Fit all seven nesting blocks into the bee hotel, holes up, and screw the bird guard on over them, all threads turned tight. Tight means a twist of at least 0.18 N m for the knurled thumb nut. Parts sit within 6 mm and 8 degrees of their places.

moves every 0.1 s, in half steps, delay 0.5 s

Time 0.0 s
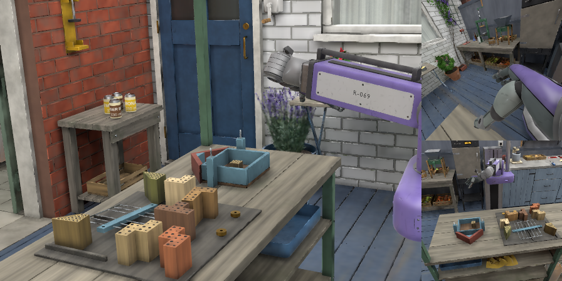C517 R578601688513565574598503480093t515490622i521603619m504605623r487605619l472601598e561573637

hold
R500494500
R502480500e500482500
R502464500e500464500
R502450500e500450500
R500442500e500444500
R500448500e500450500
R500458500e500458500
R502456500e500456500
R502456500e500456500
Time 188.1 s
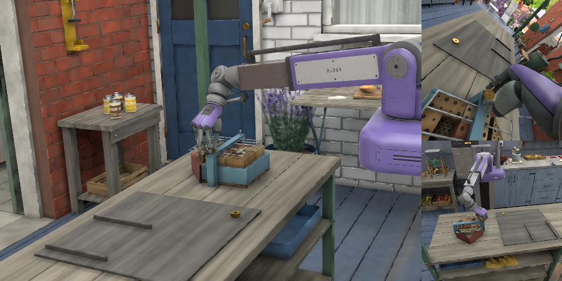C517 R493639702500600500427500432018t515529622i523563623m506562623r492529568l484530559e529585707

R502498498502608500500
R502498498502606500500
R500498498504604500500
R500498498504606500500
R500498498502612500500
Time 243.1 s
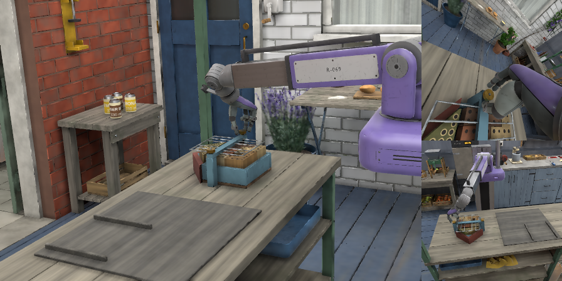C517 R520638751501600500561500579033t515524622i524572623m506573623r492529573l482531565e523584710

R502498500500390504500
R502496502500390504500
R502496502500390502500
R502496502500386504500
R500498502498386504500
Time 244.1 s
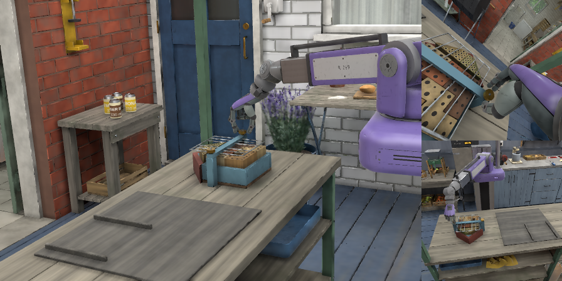C517 R520638751501600501404501529033t515524622i523571623m506572623r491532579l482532571e559584725

R502496500496386500500
R500496500498386500500
R500500500498398498500
R500504500498414498500
R502504498498444498500
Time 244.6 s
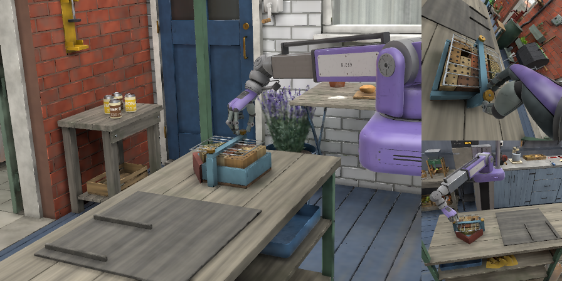C517 R520638751500600501424501435033t515524622i523571623m506572623r491532579l482532571e550585749

R502500498498472498500
hold
hold
hold
Rt500503500i500496500m500498500
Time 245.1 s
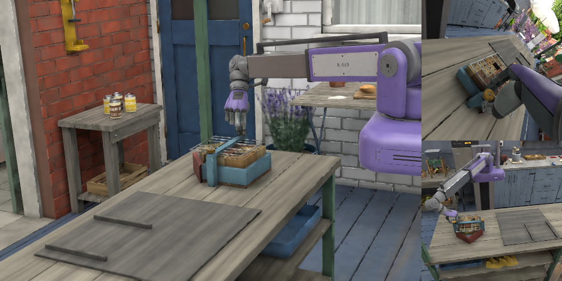C517 R520639751499600500492500400033t515524622i523571623m506572623r491532579l482532571e532585758

Rt500505500i500494500m500496500
Rt500505500i500494500m500496500
Rt500505500i500494499m500496500
Rt500499500i500494499m500496500
Rt500499500i500499500m500496501
Ri500501500m500496500
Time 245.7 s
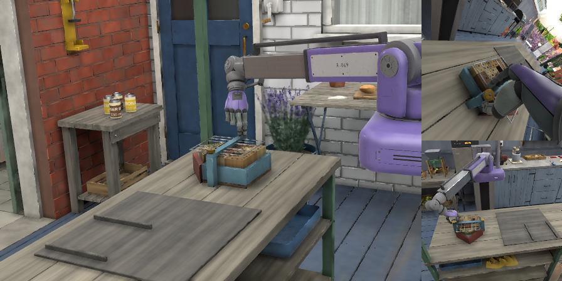C517 R520639751500600500496500400030t515525622i523569623m506571623r491532579l482532571e531586758

Rm500495500
Rt500503499i500498499m500499499
Rt501508498i500495499m500497498r500499498l501500499
Rm500496498r501499496l501499496
Rt501508498l502499496
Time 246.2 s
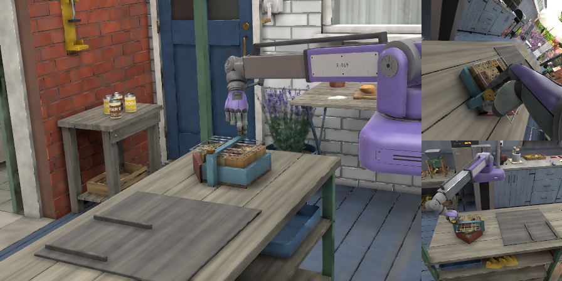C517 R520639751500600500495500400023t515526622i524564623m506564623r491532579l482532571e531586758

R502498500500504500500t501509497i499495499m499495498r500499496l502499496
R502498500500516500500t501510497m499494498r500499496l502500496
R502498498500536500500r500499496l501499496
R502498498500560500500i499494499r500499496l501499496
R502498498500582500500t502511497r500499496l501499496
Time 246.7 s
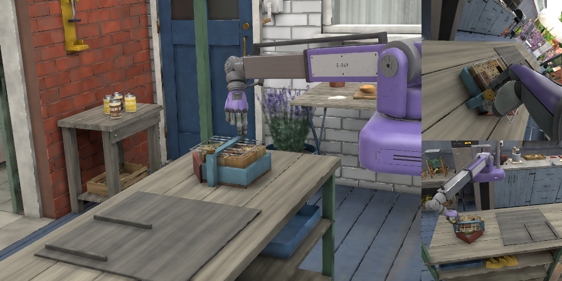C517 R520639751500600500495500400020t515528622i524563623m507563623r492531576l482532568e531586758

R502498498500604502500t502512497i499494499m500494498r500499496
R502498498502616502500t503514496i498493498r500499496
R502498498502624502500r500499496l500501499
R502498498502626500500r500500496l500501499
R502498498500626500500l500501499
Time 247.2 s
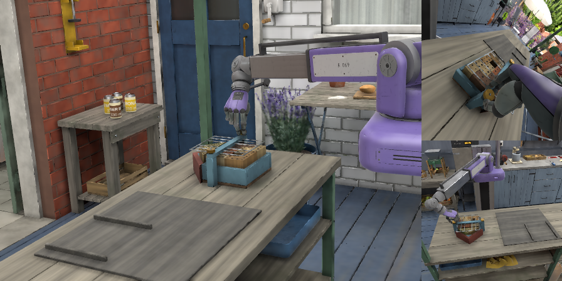C517 R520639751501600500459500409019t514528622i524562623m506562623r492529570l484530561e540586757

R502498498502624502500
R502498498502622502500t504513496m500493497r500500497
R502498498502620500500
R502498498502614500500
R500498498504610500500
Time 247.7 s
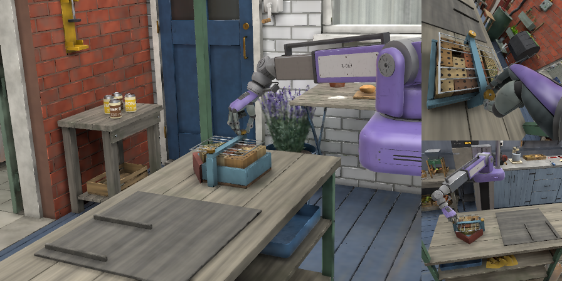C517 R520639751501600499401501489018t513529622i523562623m506562623r492528566l483531557e558585736

R500498496504608500500
R500498496502608498500
R500498498502612498500
R500498498502618498500
R500498498502622498500
